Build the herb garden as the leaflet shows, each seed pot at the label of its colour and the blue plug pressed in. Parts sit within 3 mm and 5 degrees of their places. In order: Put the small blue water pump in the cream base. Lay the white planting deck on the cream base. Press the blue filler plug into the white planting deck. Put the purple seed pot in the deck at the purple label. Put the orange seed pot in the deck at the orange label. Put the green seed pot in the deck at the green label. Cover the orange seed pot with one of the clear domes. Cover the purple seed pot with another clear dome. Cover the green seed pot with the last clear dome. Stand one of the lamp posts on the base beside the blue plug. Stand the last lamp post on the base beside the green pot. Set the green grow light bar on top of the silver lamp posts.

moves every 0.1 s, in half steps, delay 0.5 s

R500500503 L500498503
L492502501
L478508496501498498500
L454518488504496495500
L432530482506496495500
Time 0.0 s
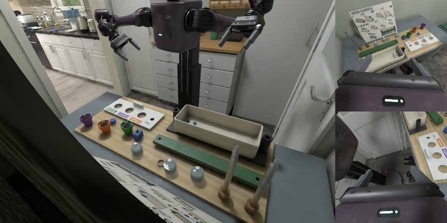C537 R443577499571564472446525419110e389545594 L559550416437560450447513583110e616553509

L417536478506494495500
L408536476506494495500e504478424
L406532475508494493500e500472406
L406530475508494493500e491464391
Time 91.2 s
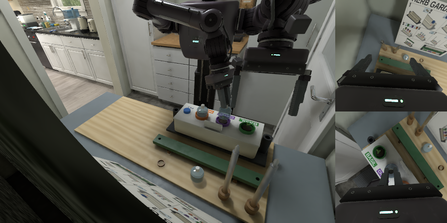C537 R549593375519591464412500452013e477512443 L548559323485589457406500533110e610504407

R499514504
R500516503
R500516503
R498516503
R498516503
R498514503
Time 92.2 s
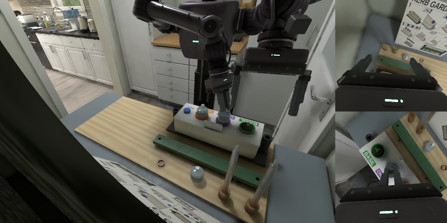C537 R549598375519591464412500452013e477514442 L549559323485589457406500533110e610504407

hold
R498498503500500500518
hold
hold
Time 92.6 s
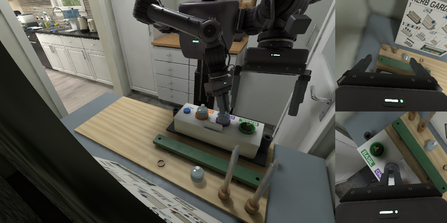C537 R549600375519591464412500452013e477515442 L548559323485589457406500533110e610504407

hold
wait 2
R498490506 L494506505500500500495
R497476508 L487520508
R482464514500502500500 L474542511501500498482
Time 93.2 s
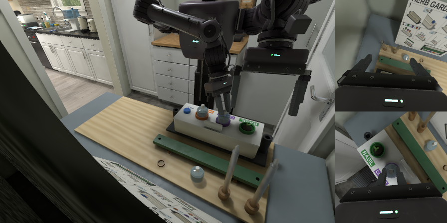C537 R549600375519591464412500452031e477515442 L548559323485589457406500533110e610504407

R460456520498504499500 L460566513
R435462527498508499500 L449582515501502498482
R413474530498510499500 L445588517
R403486533500512500500e427488541 L447590518503502500485
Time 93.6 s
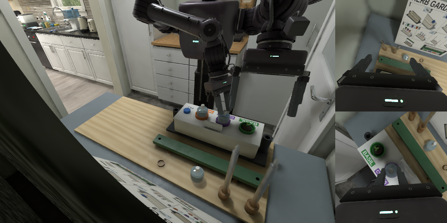C537 R549598376519591464412500452031e476514442 L547561324485589457406500533110e610504406

R402488532500514500500 L447590518
R405490531498512499500 L448590516502502501485
R405492531498512499500 L448590516503502500500
R402498532499514502500 L451584516501502498488
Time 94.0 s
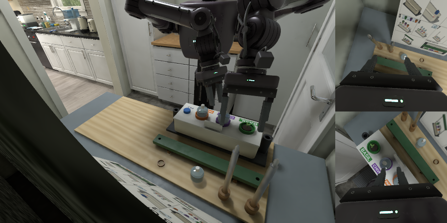C537 R536591380518591462410500457031e464510449 L537578326486590459406500534078e605511403

R402506532499514502500 L455576514
R405512531500512500500e445514561 L466560512500500500496
R406518530498512499500e452516561 L477540511
R409526529498512499500 L488520506
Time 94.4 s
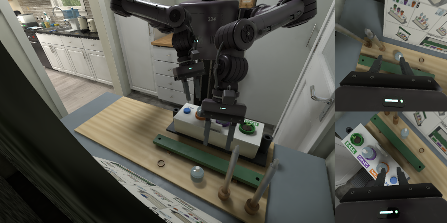C537 R514588387515590460406500466031e447509460 L526599329485591461406500535049e595521400

R410532530499512502500
R411534529499512502500
R413534527500512500500
R415532527500512500500
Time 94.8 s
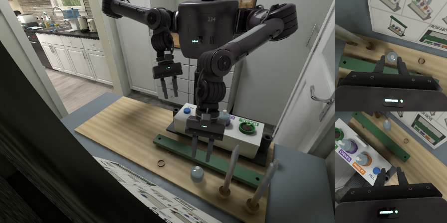C537 R492591393511590457403500475031e434512475 L517613331486591462407500536034e587529400

R427528525499510502500
R444520518497508500500e489514534
R463514513
R481506506500504500500
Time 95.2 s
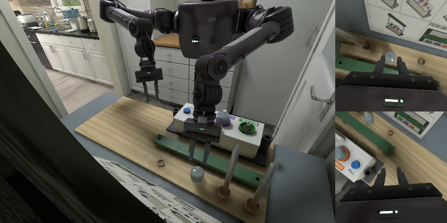C537 R475598398507589456401500483031e427517485 L517614331486591461407500536034e586530400

R495502504
hold
hold
hold
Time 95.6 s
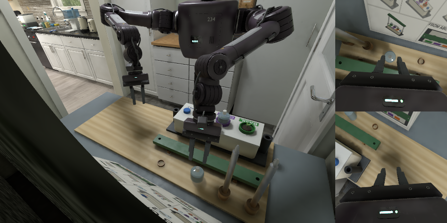C537 R459604403505589455401500490031e422523499 L516614331486591461407500536034e586530400

hold
hold
R507498500 L506498502
R508498499
hold
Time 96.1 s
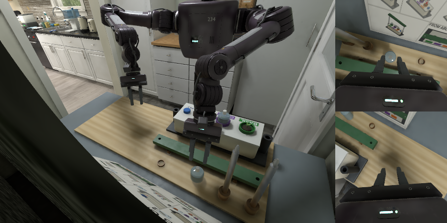C537 R458604403504589455400500491031e422524499 L517614331486591461407500536034e586530400

hold
hold
L502510501
L503522500502502501500
L502534497
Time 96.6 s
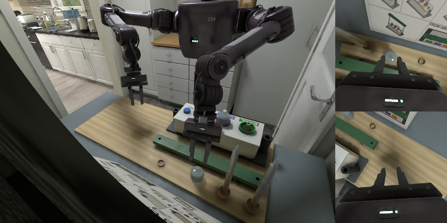C537 R458604403504589455400500491031e422524499 L517614331486591461407500536034e586530400

L502538494
L501534498
L501522498500500500500
L502510501
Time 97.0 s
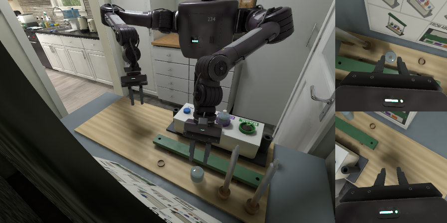C537 R458604403504589455400500491031e422524499 L517615331485591462407500536034e586530400

L503502502
hold
L503498502500500500478
hold
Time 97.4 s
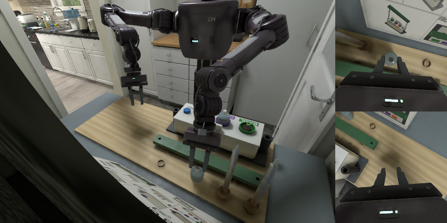C537 R458605403504589455400500491031e422524499 L517623330485591462407500536034e584535400

hold
hold
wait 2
L503496502
L503482502
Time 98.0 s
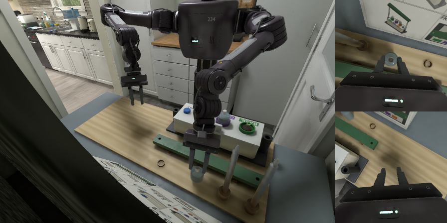C537 R458604403504589455400500491031e422524499 L517624330485592463407500536034e583536400

L506464505
L519446512
L536434522e541454495
R503496502 L551428533e561446498
